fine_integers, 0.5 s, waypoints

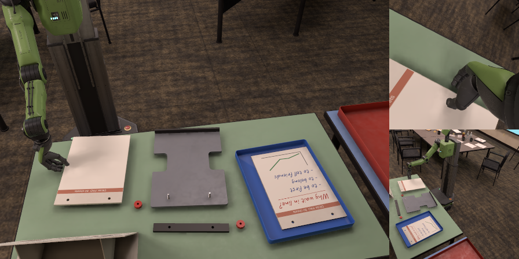R 631 -98 45, 18 61 -77, -23 -74 -64, 35, tips 15 22 124, 21 72 125, 4 72 125, -12 72 122. Base. Camera 1647 215 1170, -68 17 -71, 26 97 -1
63079,-9811,4508,-24264,3659,-1260,3529,1521,2150,12392,2067,7192,12515,433,7167,12525,-1230,7234,12176,0,0,0

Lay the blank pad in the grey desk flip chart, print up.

63827,-6648,3503,-23974,3605,-1291,3544,1532,2119,12397,2064,7210,12518,430,7079,12455,-1233,7227,12179,0,0,-5
